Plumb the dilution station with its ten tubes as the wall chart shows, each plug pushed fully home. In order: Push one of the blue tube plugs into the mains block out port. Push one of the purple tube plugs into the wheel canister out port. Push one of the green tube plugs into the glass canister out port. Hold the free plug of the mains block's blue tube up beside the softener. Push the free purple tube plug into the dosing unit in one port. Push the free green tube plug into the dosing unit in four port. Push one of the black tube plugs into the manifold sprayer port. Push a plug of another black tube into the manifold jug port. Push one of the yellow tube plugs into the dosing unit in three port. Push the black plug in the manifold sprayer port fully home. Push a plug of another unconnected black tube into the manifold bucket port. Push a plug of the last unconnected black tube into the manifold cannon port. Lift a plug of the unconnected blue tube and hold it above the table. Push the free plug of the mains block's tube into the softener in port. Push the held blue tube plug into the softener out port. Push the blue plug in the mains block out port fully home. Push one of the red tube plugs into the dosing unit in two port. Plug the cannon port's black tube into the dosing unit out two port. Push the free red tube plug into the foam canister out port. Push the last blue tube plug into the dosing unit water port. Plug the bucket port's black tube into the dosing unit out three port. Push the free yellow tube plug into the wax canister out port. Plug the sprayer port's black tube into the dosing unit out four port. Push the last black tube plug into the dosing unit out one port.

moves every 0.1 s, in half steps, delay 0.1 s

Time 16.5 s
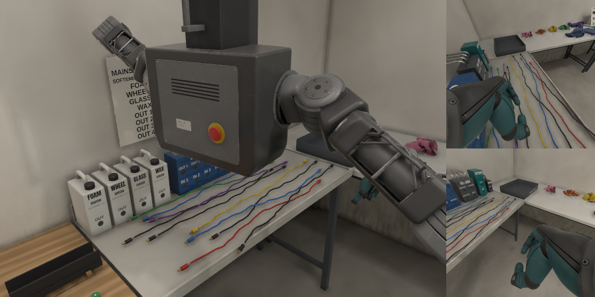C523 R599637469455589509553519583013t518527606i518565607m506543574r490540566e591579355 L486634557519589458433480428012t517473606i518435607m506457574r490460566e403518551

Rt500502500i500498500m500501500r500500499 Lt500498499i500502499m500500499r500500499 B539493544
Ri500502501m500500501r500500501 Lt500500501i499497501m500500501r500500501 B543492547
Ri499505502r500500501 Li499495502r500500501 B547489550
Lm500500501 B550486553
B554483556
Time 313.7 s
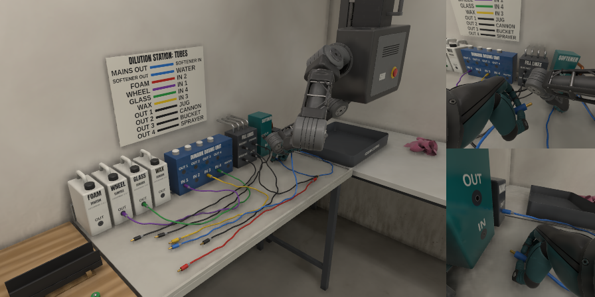C523 R567699670475591532581502558006t518532606i518563607m506544574r490540566e636615654 L577657609517579559596500473002t518466606i518443608m506455562r490456555e566592492

hold
Rt499498501i500496501
Rt500501499i500498499
Rt501510495i502491495m500500497r500500497
Rt502518491i503486492
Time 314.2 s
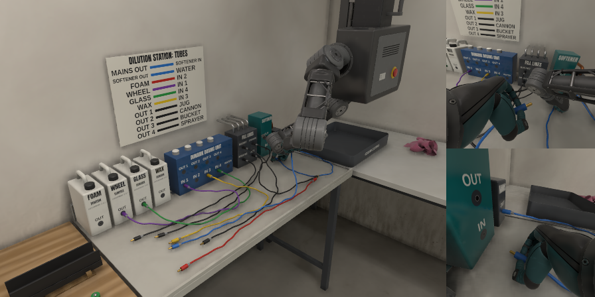C523 R567699670475591532581502558004t518533605i519559606m506544574r490540566e637615654 L577657609517579559596500473002t518466606i518443608m506455562r490456555e566592492

Rt502519491i503485492m500500497r500500497
R504498498t501519491i503484492m500500497r500500497
R504478498t502518491m500500497r500500497
R502460504498498502500m500500497r500500497e518504538
R499450510496494502500t502513493i503486492m500500497r500501497e523498558
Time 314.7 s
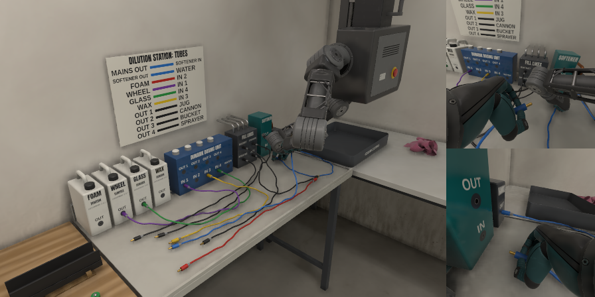C523 R567696670475592531581502558000t517536605i519558607m506544569r490540561e638616655 L577657608517579559596500473002t518466606i518443608m506455562r490456555e566592491

R496456519492490505500m500500497e523496560
R491470525489486505500t502515491i503484490m500500497r500501497e524496554
R485486530491488505500t502515492i503485491m500500497
R479500531494494503500t502510495i502489494m500500497r500501498
R482506520t502506497i501492496r500501498
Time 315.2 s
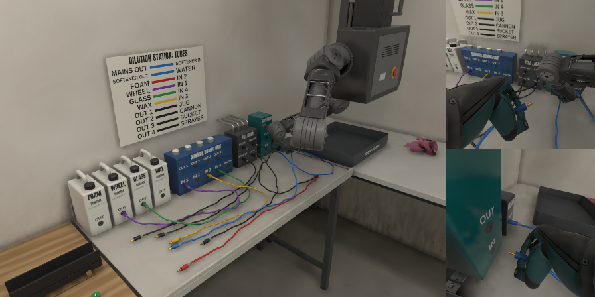C523 R565688676469592523575510565000t517536605i519558607m506544564r490541557e643615668 L577657609517579559596500473002t518466606i518443608m506455562r490456555e566592491

R491504509m500501498r500501499
Rr500501499
R500500500i501493496m500501500r500501500
hold
hold
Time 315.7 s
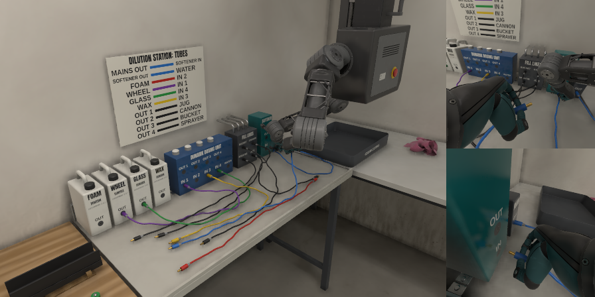C523 R563689678469592522575510565002t518535605i519558607m506545562r490543555e642614668 L577657609517579559596500473002t518466606i518442608m506455562r490456555e566592491

hold
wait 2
R491502505500496502500
R483504512500492504500
R481504514500492504500
R485504512
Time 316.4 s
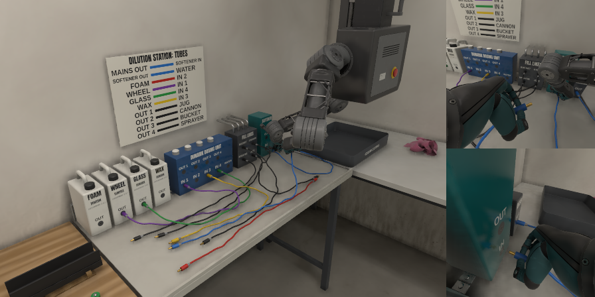C523 R561689679467592521573511567002t518535605i519558607m506545562r490543555e641614669 L577657609517579559596500473002t518466606i518442608m506455562r490456555e566592491

R487502510498498502500e489490505
R487500510e487488510
R493500511
hold
Rt502509496i501491495
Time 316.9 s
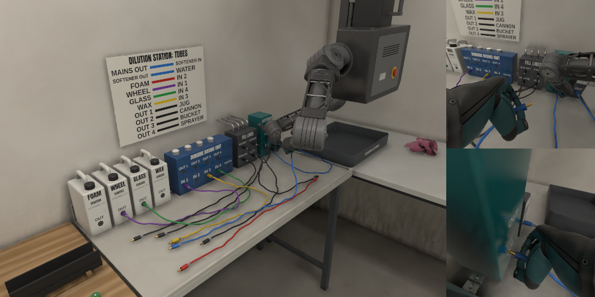C523 R558690681465591520571512569002t518535605i519558607m506545562r490543555e639612670 L577657609517579559596500473002t518466606i518442608m506455562r490456555e566592492

hold
hold
R498492504t502511496i502490495
R495488509t502513494i502488493
R490488515t503515493i503486492
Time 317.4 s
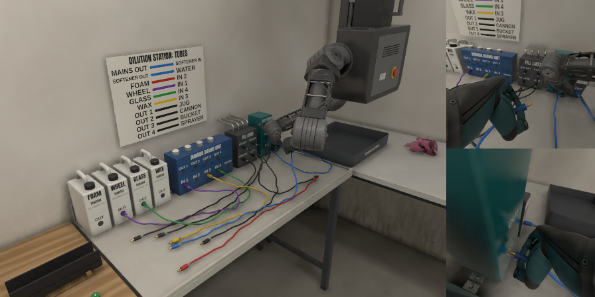C523 R558689681465591520571512569002t518535605i518558607m506545562r490543555e639612670 L577657609517579559596500473002t518466606i518442608m506455562r490456555e566592491

R484490518t504516491i504484490e485486508
R482492518t505518490i504483489e481482508
R480492518e481484506
R478492523t505519490i504481488e484486504
R476490523t504519489e486490502
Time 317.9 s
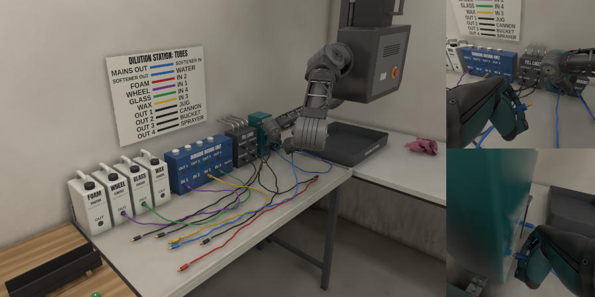C523 R557688683465592520572512569001t516536605i518559607m506545562r490543555e637610672 L578657608517579559596500473002t518466606i518442608m506455562r490456555e566592492

R476488523
R478488523
R478488521
Lt501492497i502509495
hold
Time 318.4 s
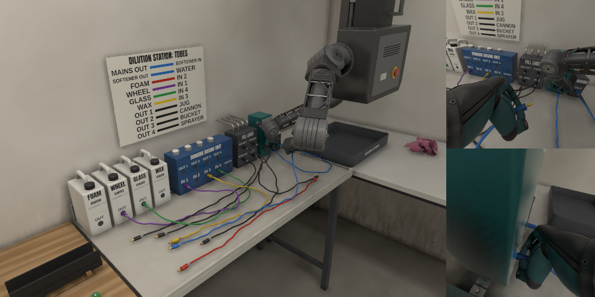C523 R555688684466592519572512568000t514537605i518559607m506545562r490543555e635609672 L578657608517579559596500473002t518466605i518442608m506455562r490456555e566592492

hold
hold
hold
hold
hold
hold
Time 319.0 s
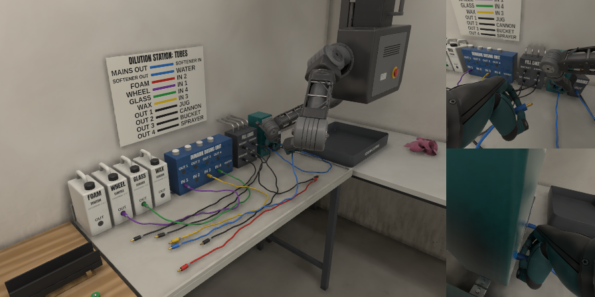C523 R555688684466592520572512568000t514537605i518559608m506545562r490543555e635609672 L578657608517579559596500473002t519466606i519443608m506455562r490456555e566592491

hold
hold
hold
hold
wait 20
R491492511t504512494i503487493
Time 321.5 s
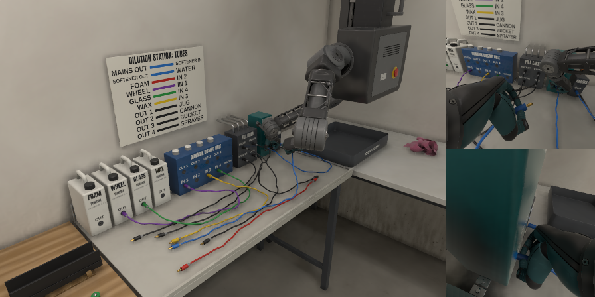C523 R555688684466592520572512568000t514537605i518559608m506545562r490543555e635609672 L578657608517579559596500473002t519466606i519443608m506455562r490456555e566592492

R500496502t501502499i501497499
R504490500t499498500i498501500
R509480495t499500500i496500499
R525466487500496498500t500498500i499502499
R538454484500492500500t501495501i499505499m500499502r500499502
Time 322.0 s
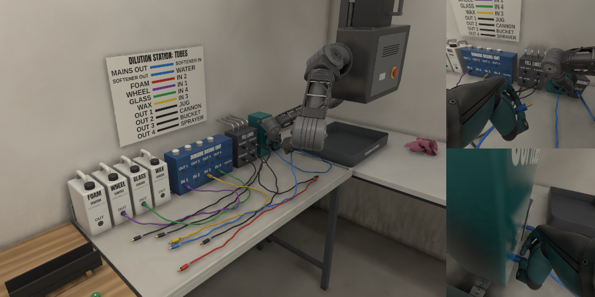C523 R557685683465591520571513569002t513535605i519560608m506545562r490543555e638610673 L577657609517579559596500473002t519466606i519443608m506455562r490456555e566592491

R553442488500482500500t502494502i499505500m500499506r500499505e563500563
R566436495498470500500t503496501r500499505
R576432497498462500500m500500506r500499505
R580432497498460500500t502499500m500500506r500499505
R578434499498460500500t501499500r500499504e589464573
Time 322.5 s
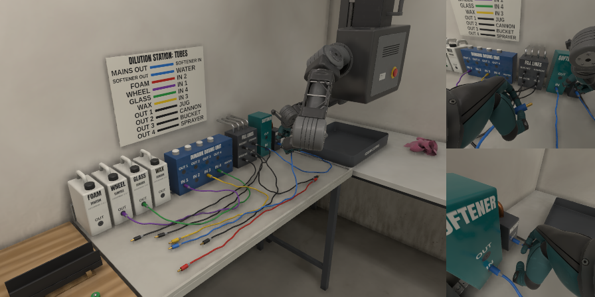C523 R573669680460591511553513584010t516530606i518565608m506544570r490542562e656609690 L577657609517579559596500473002t519466606i519443608m506455562r490456555e566592491

R575440504498460500500m500500503r500499503
R574446510498460500500r500499502
R574454512496462500500m500500501
R570460518496462500500
R569464522498460500500e601430539 L500500502500498500500
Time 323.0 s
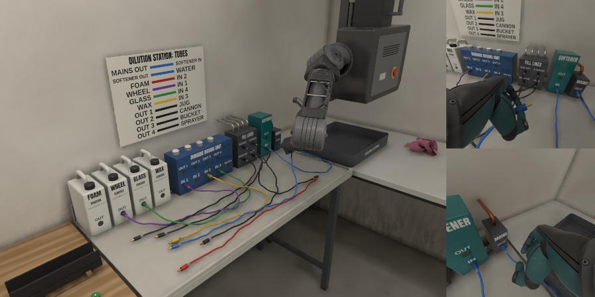C523 R593654681459591494520515597010t517529606i518565608m506544574r490540566e681598706 L577657609517579559596500473002t519466606i519443608m506455562r490456555e566591491

R567470525498460500500e604422531 L498502514500492498500
R567474527498460500500e609418518 L497504528497486494500
R567474527496460500500 L493506547495478491500
R566474529496462502500 L491506561495472489500
R568474529498462502500 L492504571494466487500
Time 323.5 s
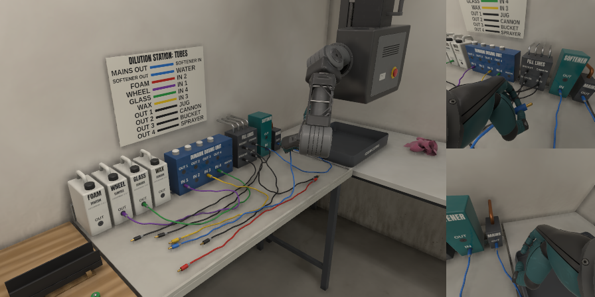C523 R611647687463590478484517597010t517529606i518565608m506544574r490540566e709578712 L576658616513579559599494485002t519466606i519443608m506455562r490456555e572600495

R567474527498460500500 L492502575492464487500e568586587
R565474527496460500500 L490502576492464485500t502490495i501509494e564578600
R565476527496460502500 L488502576494466485500t502491496i501509495e562568606
R567476525496460502500 L490504576494466485500i502508495e559558612
R565474525496460500500 L492502575492464485500e535546619
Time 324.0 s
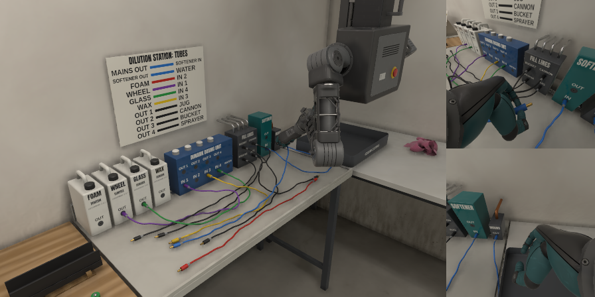C523 R629640693473590465450519585010t517529606i518565608m506544574r490540566e734555703 L573659636506581558597481517002t519466606i519443607m506455562r490456555e590621519

R561474527498462500500 L491502578492464485500e502536623
R555478524498464502500 L489502578492464487500t502489495i501510494e486526622
R544482517498472502500e513450476 L488502576492466487500t502490495e499516621
R530488513498482502500 L490504576494466485500t502492496i501508496e515506619
R517494506500490500500 L492516575494466485500e505498614
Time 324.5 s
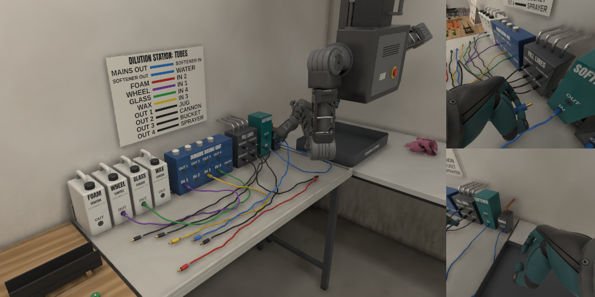C523 R644634699484589457427519566010t517529606i518565608m506544574r490540566e745539691 L570659656499585553583472548002t519466606i519443607m506455562r490456555e593629551

L490528574494466485500e480490607
L486542568495470489500t501490496i501509495e464484593
L483548560495478491500t501488494i501511493e458482577
L481538544497488494500t501486493i502513492e456484555
L479522532500494496500t502484491i503514491e460488535
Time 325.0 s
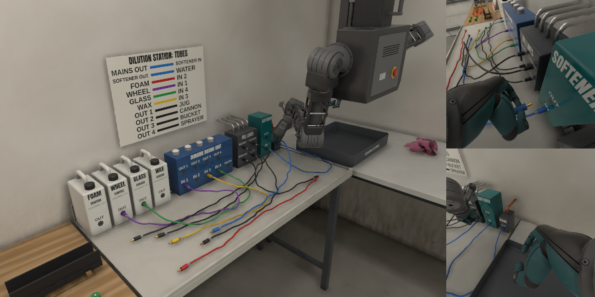C523 R645634700485589457426519564010t517529606i518565608m506544574r490540566e745536690 L567669674495588548565467569002t519466606i518443607m506455562r490456555e588627577

L484510516t502482490i503516490e474494515
Lt502487493i503513492e490498503
Lt501492496i501509495m500499499r500500499
Lt501493497i501508496
Lr499500500
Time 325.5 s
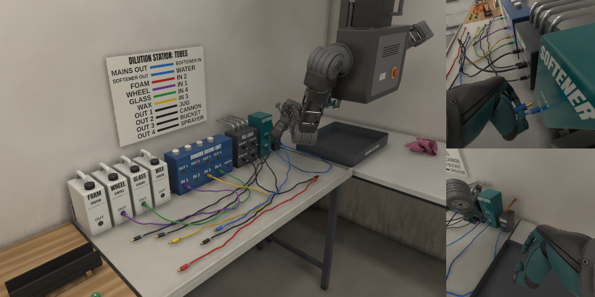C523 R645634699485589457426519564010t517529606i518565608m506544574r490540566e745536690 L564671677495588548563466570002t519466605i518443607m506455562r490456555e583625582

Lm500500501r500500501
hold
hold
hold
hold
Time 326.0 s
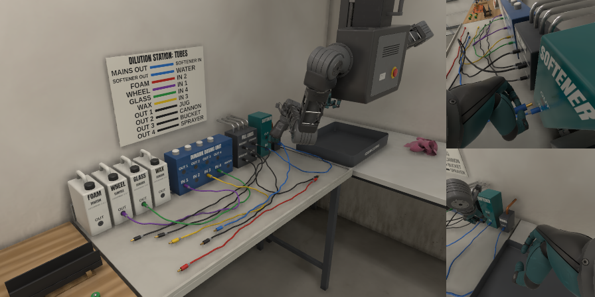C523 R645634699485589457426519564010t517529606i518565608m506544574r490540566e745537690 L564671677495588548563466570002t519466606i518443607m506454563r490456556e583625582

hold
hold
hold
hold
hold
hold
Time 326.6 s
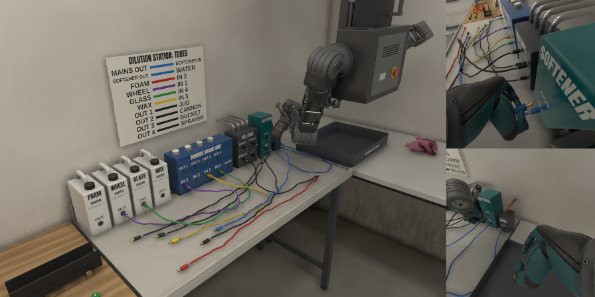C523 R645634699485589457426519564010t517529606i518565608m506544574r490540566e745537690 L564671677495588548563466570002t519466606i518443607m506454563r490456556e583625582

hold
hold
hold
hold
hold
hold
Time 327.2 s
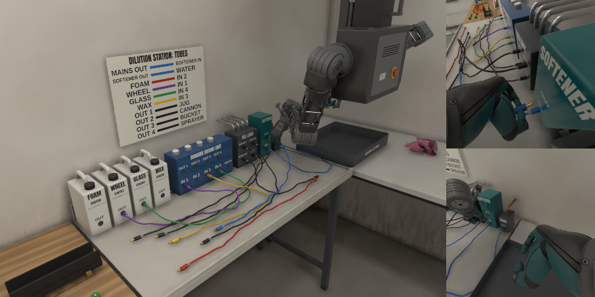C523 R645634699485589457426519564010t517529606i518565608m506544574r490540566e745537690 L564671677495588548563466570002t519466606i518443607m506454563r490456556e583625582

hold
hold
hold
hold
hold
hold
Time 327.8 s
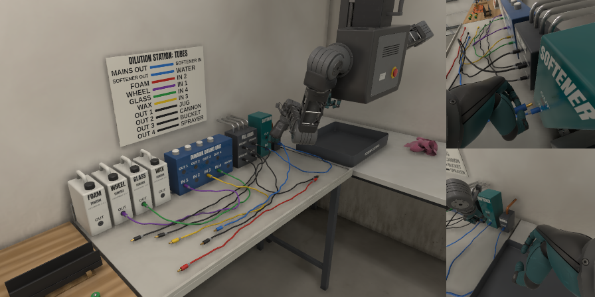C523 R645634699485589457426519564010t517529606i518565608m506544574r490540566e745537690 L564671677495588548563466570002t519466606i518443607m506454563r490456556e583625582

hold
hold
hold
hold
hold
hold
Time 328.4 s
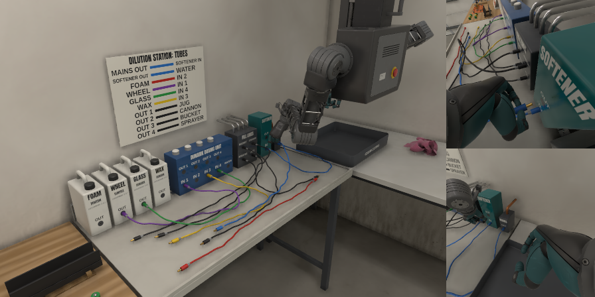C523 R645634699485589457426519564010t517529606i518565608m506544574r490540566e745537690 L564671677495588548563466570002t519466606i518443607m506454563r490456556e583625582

hold
hold
hold
hold
hold
hold
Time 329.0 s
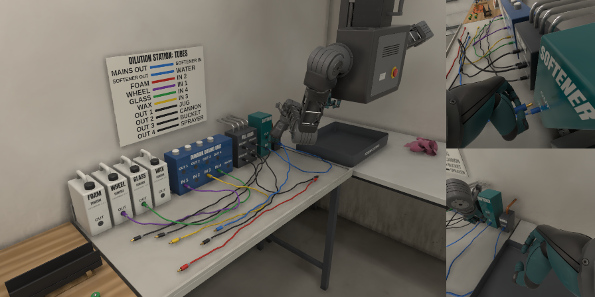C523 R645634699485589457426519564010t517529606i518565608m506544574r490540566e745537690 L564671677495588548563466570002t519466606i518443607m506454563r490456556e583625582

L495502509502506502500
L488502515502510504500e476496503
L484502518503510506500e468494506
L484502518502508504500e470492505
L488502515502506502500e475492509
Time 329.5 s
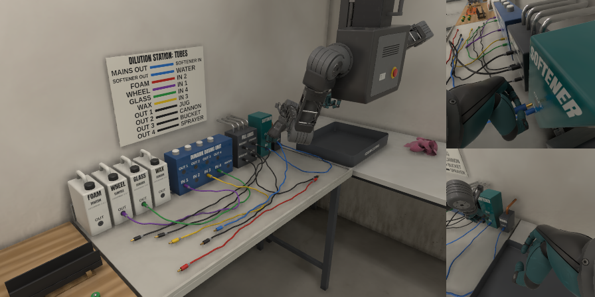C523 R645634699485589457426519564010t517529606i518565608m506544574r490540566e745537690 L562671680495587549568467566002t519466606i518443607m506454563r490456556e579624583

L487500513e479492510
L493500509e489494507
hold
Lt501489495i502510494
L498498502t502487494i503512493
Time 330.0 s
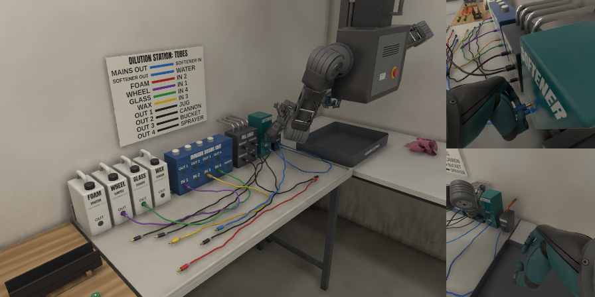C523 R645634699485589457426519564010t517529606i518565608m506544574r490540566e745536690 L560672682496587550570467563002t519466606i518443607m506454563r490456556e575623584

Lt502485492i503514491
Lt502484491i503516490
Lt502482489i504517488
Lt503481489i504518488
hold
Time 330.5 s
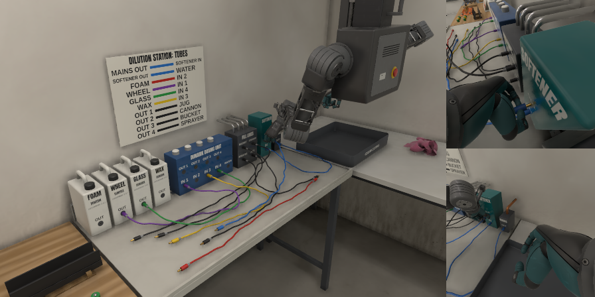C523 R645634699485589457426519564010t517529606i518565608m506544574r490540566e745536691 L560672682496586550570467563001t519465605i519443607m506454563r490456556e575623584

L498496504
L495490507e489496505
L491488511e481492510
L486488516e479490514
L484488520e482488516
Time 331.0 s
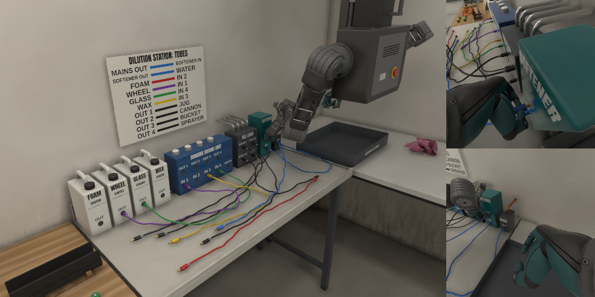C523 R645634699485589457426519564010t517529606i518565608m506544574r490540566e745537690 L559671683496587550570467564001t519464605i518442607m506454563r490456556e573622585

L484490520502500500500
L481490524
L481488524
L479486525t502482489
L481486524
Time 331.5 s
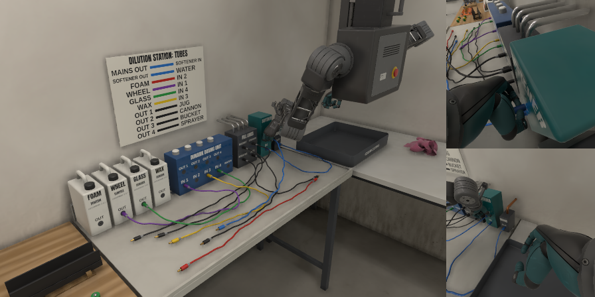C523 R646634699485589456426519564010t517529606i518565608m506544574r490540566e745536690 L558671684496587549569467564001t517464605i518442608m506454563r490456556e571620587

L481484524
hold
hold
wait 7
L493486507t504489494i503513493
L501482494t501498499i501503499
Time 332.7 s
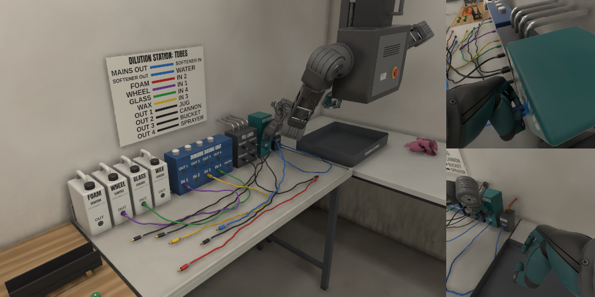C523 R646634699485589456426519564010t517529606i518565608m506544574r490540566e745536690 L557671685496587549569467564001t514463605i518441608m506454563r490456556e571620588

L509468477500502502500t499502500i499499500
L522454461496506504500t499504499i498498498
L542462443489512511500t500506500i498493499m500501502r500501502e494512464
L555472437484516520500t502505501m500501505r500501505e494510466
L565478434481520524500t502503501m500500506r500501505e499510470
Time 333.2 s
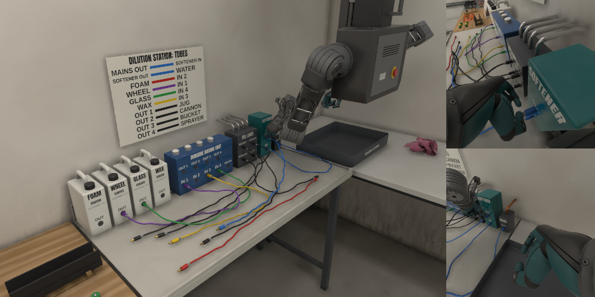C523 R645634699485589457426519564010t517529606i518565608m506544574r490540566e745536690 L562663677494588548573471562006t514467605i518439608m506455563r490457556e570623581

R498500500t500499500i499501500 L571480432481522524500t502502501m500500506r500501505e509512469
R492506499498506500500 L567486430482524522500m500500505r500501505e535520452
R484514500498514500500t500498500i500502500 L559494431486526518500m500501504r500502504e551524434
R474524499498524498500t500499500i500501500 L551504432491530513500m500501504r500502503e528518426
R462530498498530498500 L545510433495534509500m500500502
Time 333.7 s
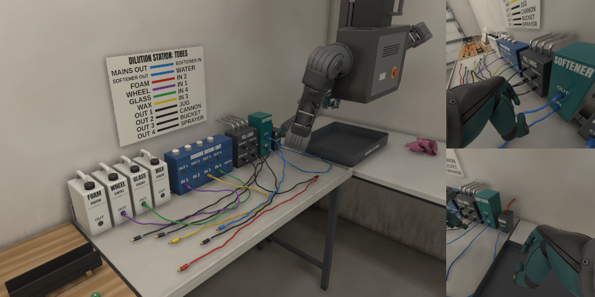C523 R643635700483588456429519567012t517528606i517566608m506544574r490540566e744539692 L578659658485592537588495547010t517470606i517435607m506456572r490459564e576627570

R453532497498534498500 L535516434496538504500m500500501r500500501e491504417
R453534497498536498500 L535522436498540502500e503500403
R454534499496538498500 L535524436500540500500e501494401
R454534499496540498500 L535522438500538500500
R452534499498538498500 L531520438500538500500
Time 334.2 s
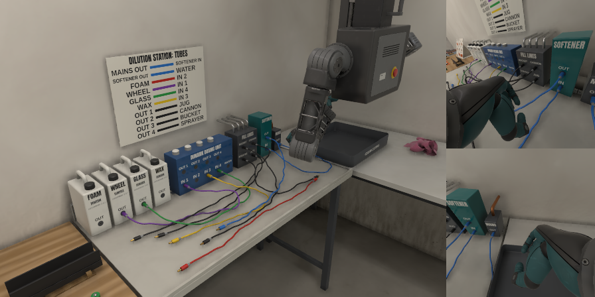C523 R632644699472587460452523585013t517527606i517567608m506544574r490540566e737552700 L589663641494592538599500515010t517471606i517435607m506456574r490460566e575628546

R453534497498538498500 L533520438502540500500
R453536497498538498500 L533522438502540500500
R453536497496538498500 L533526438500538500500e452464445
R453534497496538498500 L527532439500538500500
R453534497498538498500 L521540439500538500500
